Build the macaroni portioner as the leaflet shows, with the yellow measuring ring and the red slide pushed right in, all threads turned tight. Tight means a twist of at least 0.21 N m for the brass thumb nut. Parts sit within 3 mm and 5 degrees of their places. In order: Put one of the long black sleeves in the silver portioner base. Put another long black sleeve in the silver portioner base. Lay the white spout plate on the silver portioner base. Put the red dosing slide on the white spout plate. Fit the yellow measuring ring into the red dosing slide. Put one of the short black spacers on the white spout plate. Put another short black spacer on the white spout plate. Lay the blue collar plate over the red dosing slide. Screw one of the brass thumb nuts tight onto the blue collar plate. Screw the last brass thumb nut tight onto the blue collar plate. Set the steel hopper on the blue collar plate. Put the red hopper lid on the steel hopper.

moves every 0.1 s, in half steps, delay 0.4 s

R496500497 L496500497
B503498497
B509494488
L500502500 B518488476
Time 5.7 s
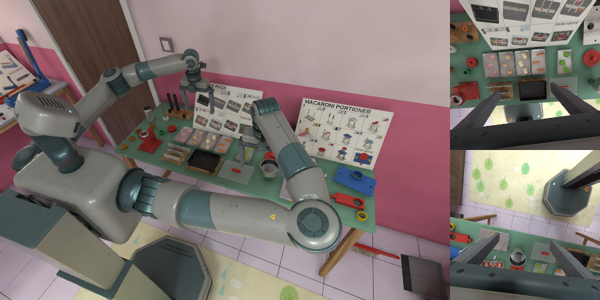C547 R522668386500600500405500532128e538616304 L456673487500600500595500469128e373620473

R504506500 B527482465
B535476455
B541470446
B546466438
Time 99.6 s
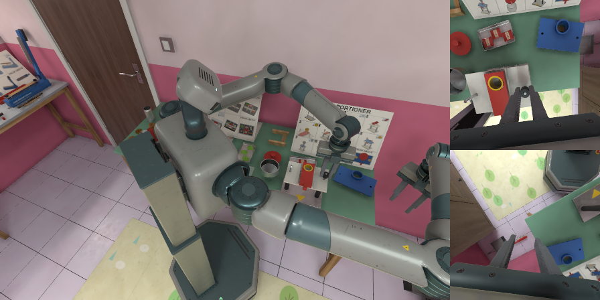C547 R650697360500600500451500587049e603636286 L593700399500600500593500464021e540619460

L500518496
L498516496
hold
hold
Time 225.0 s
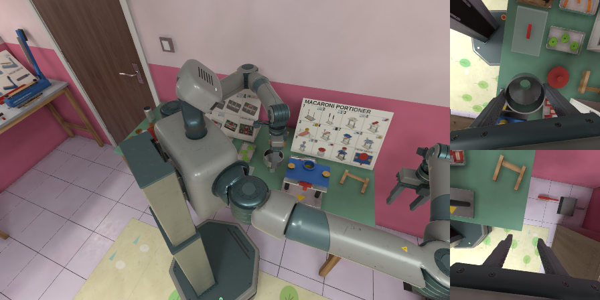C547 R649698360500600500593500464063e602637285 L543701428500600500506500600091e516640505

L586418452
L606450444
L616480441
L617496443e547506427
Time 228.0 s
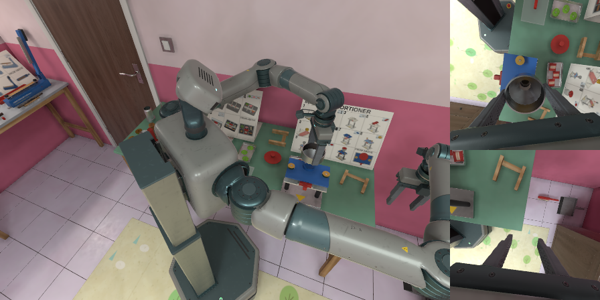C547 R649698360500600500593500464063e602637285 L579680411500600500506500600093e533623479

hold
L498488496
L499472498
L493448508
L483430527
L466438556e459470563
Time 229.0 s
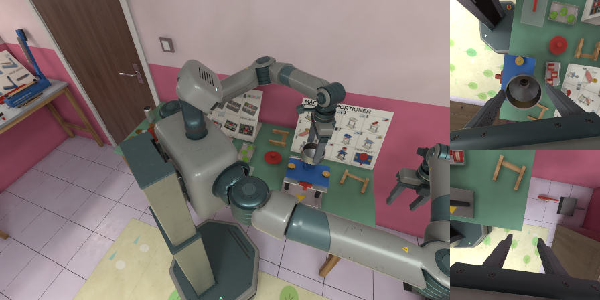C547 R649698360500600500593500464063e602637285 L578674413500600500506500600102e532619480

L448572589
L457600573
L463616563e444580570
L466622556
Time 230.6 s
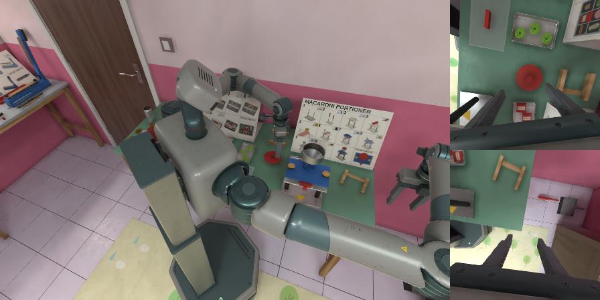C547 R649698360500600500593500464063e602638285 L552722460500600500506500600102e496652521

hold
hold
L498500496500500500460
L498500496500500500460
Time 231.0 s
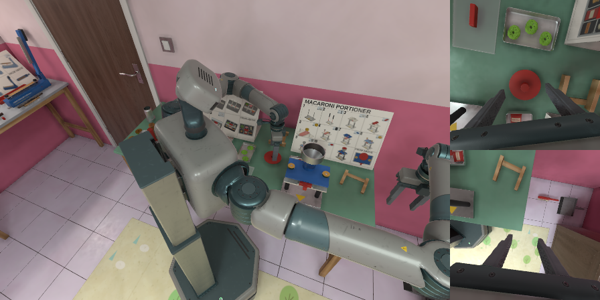C547 R649698360500600500593500464063e602638285 L551732464500600500506500600102e492658523

L498500496500500500460
L498500496500500500482
hold
hold
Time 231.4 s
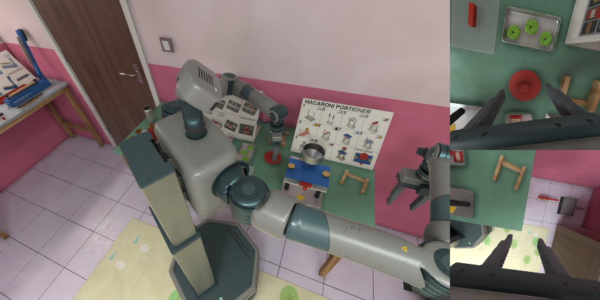C547 R649698360500600500593500464063e602638285 L550732464500600500506500600091e491658523

L501502497
L501512497
L498528496
L498540496
L498544496e495518498
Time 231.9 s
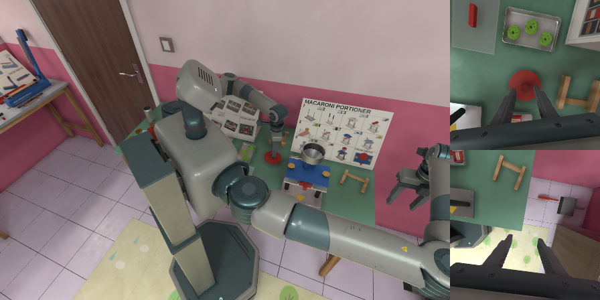C547 R649698360500600500593500464063e602638285 L550732464500600500506500600044e491658523

L498534496e495514498
hold
L498510496
hold
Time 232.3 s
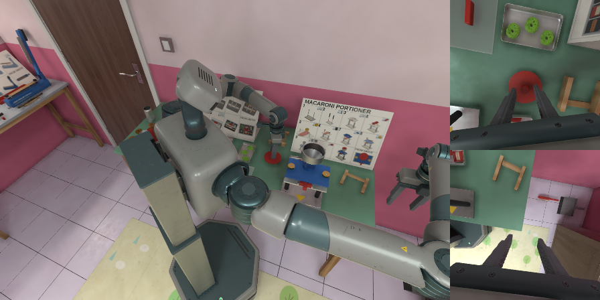C547 R649698360500600500593500464063e602638285 L550736464500600500506500600044e491660522

hold
hold
L501500497503500501460
L501500497503500501460
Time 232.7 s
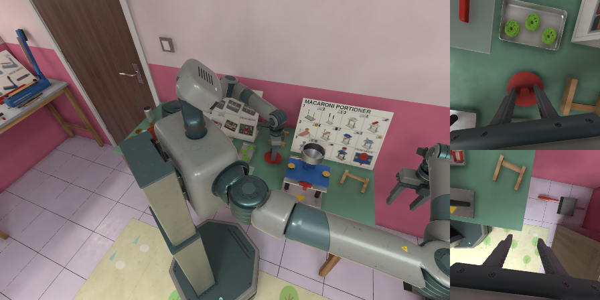C547 R649698360500600500593500464063e602637285 L550739464500600500506500600044e491662522

L501500497500500500460
L498500496500500500500
hold
L498500496
hold
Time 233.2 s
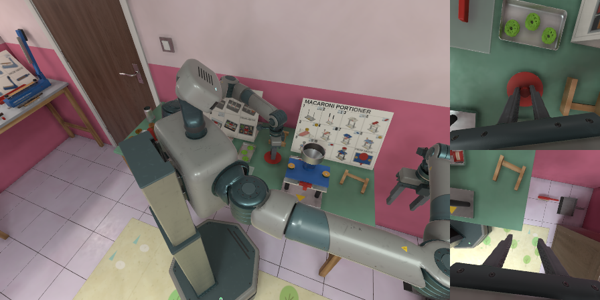C547 R649698360500600500593500464063e602637285 L550740464500600500506500600023e491662522

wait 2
L498490496
L500474496
L502446492
L506420486
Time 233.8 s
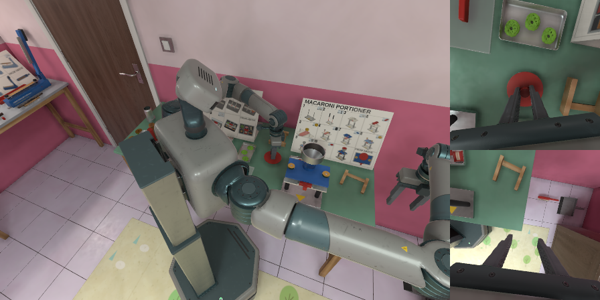C547 R649698360500600500593500464063e602637285 L550740464500600500506500600022e491662522

L512398471
L520384457
L526378446
L529374439
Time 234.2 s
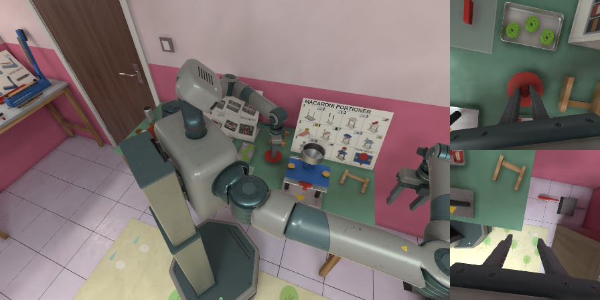C547 R649698360500600500593500464063e602637285 L551734464500600500506500600022e492660522

L530374437
L532374436
L532374436e547422461
L532374436e544418459
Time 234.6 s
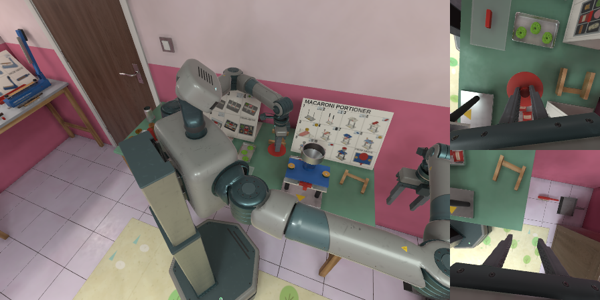C547 R649698360500600500593500464063e602637285 L554716457500600500506500600022e498650520

L532372436
L531372434
L531378431
L537384424e533406439
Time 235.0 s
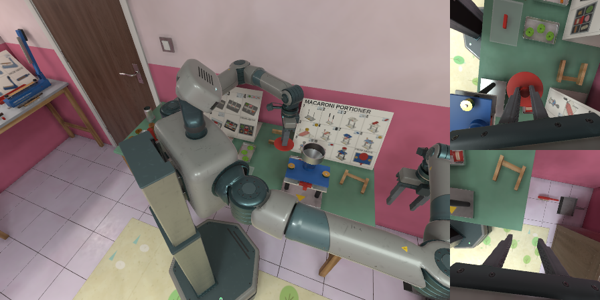C547 R649698360500600500593500464063e602637285 L560693447500600500506500600022e509634512

L545406410e539412428
L555430394e547430414
L559458385e554458406
L559476385
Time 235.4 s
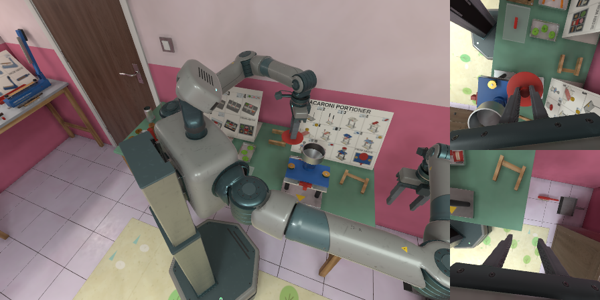C547 R649698360500600500593500464063e602638285 L565676438500600500506500600022e515624504

L549492404
L533506430499500498500
L519514458
hold
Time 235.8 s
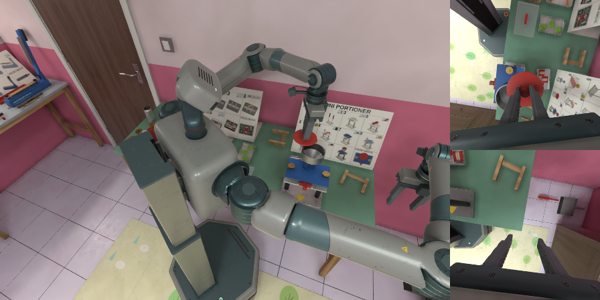C547 R649698360500600500593500464063e602637285 L573664422499600500506500600022e524610490

L503506489
hold
hold
hold
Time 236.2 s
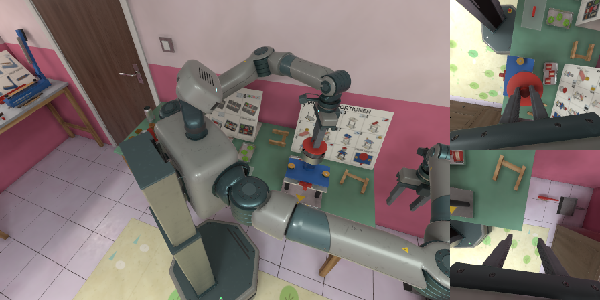C547 R649698360500600500593500464063e602637285 L579665412499600500506500600022e530609478

hold
L498504496
L499510498
L499514498
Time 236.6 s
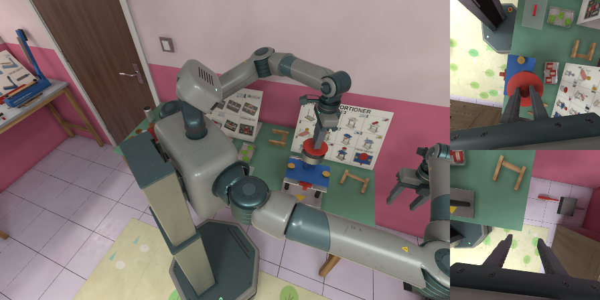C547 R649698360500600500593500464063e602637285 L579665411500600500506500600022e531609477

L499516498
L498516496
L498516496
L498516496
L498518496
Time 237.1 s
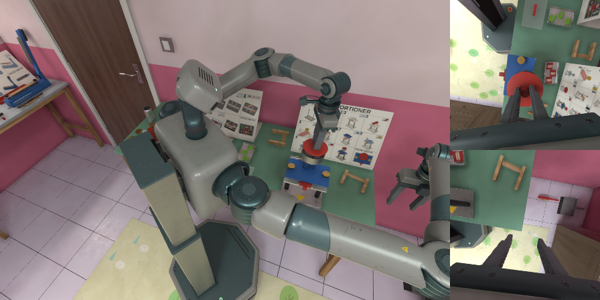C547 R649698360500600500593500464063e602637285 L579666411500600500506500600022e531610477

L498518496
L498516496
L500512496
hold
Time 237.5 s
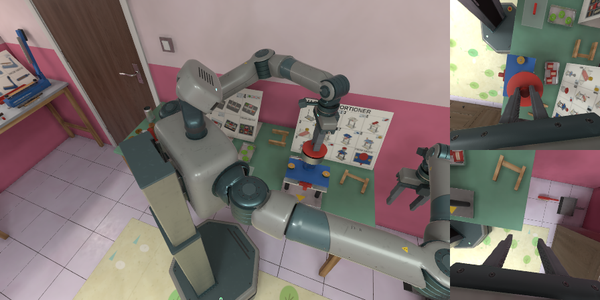C547 R649698360500600500593500464063e602637285 L579669411500600500506500600022e531612478

hold
L498504496500500500538
hold
hold
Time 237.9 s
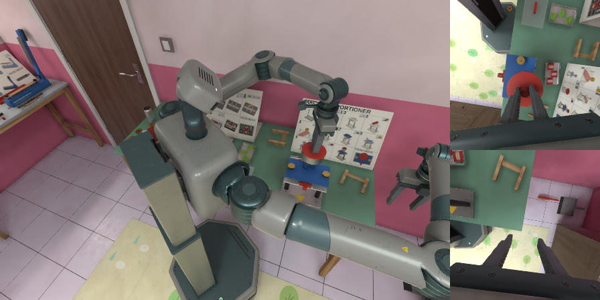C547 R649698360500600500593500464063e602637285 L579671411500600500506500600022e531613478

hold
hold
L500500496
hold
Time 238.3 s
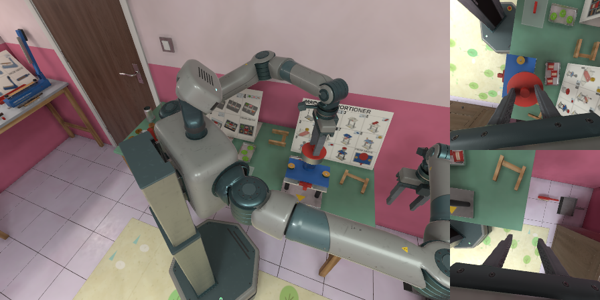C547 R649698360500600500593500464063e602637285 L579671411500600500506500600060e531614478

L496488497
L491470496
L463460495e479474525
L426458494
L390470493
L366482492
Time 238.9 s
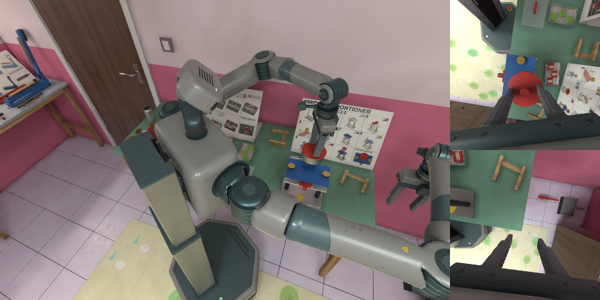C547 R649698360500600500593500464063e602637285 L579671411500600500506500600060e531613478

L358494492
L359500491e463490554
L381502493501500502500
L406502493
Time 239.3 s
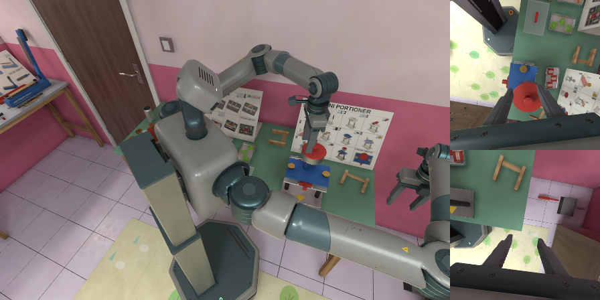C547 R649698360500600500593500464063e602637285 L567664411500600500506500600060e528608481

L440502493
L468502495
hold
hold
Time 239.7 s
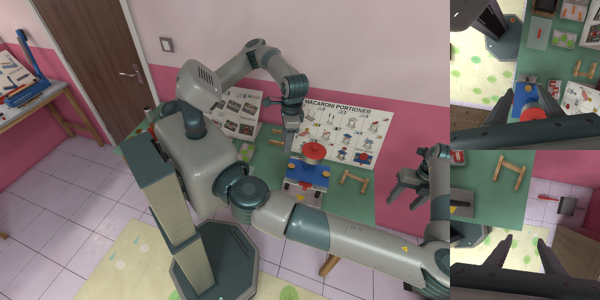C547 R649697360500600500593500464063e602637285 L547664410501600500506500600060e523604487

hold
hold
hold
hold
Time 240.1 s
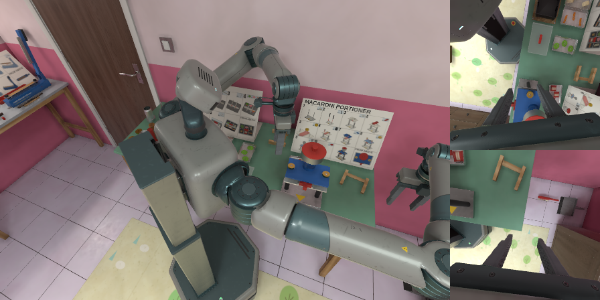C547 R649698360500600500593500464063e602637285 L541664410500600500506500600060e522603488

hold
hold
hold
hold
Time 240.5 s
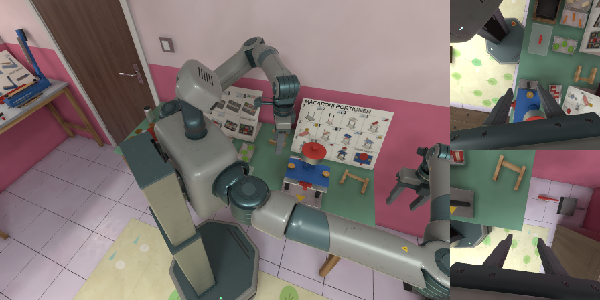C547 R649698360500600500593500464063e602637285 L541664410500600500506500600060e522603488

hold
hold
hold
hold
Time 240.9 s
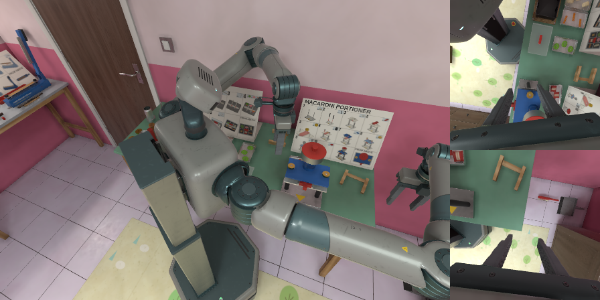C547 R649698360500600500593500464063e602637285 L541664410500600500506500600060e522603488

done
